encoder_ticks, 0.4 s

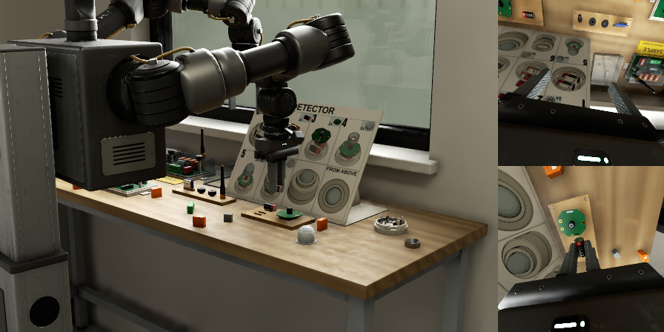R joints 104 13 -110 102 -70 9 82, 498 -96 92, 0 0 -100, -99 -11 0, 15. L joints 122 9 -124 74 -72 38 152, 606 153 248, 0 0 -100, 0 100 0, 110. Torso joints 735. Base. Camera -606 -1326 526, 62 75 -23, 77 -64 -1
3227,2190,793,3209,1248,2155,2984,15,3437,2147,637,2891,1233,2481,3778,110,735,0,0,2048

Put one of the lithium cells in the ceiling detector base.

3244,2320,753,3170,1244,2175,2812,0,3437,2147,637,2892,1234,2481,3778,110,735,0,0,2048
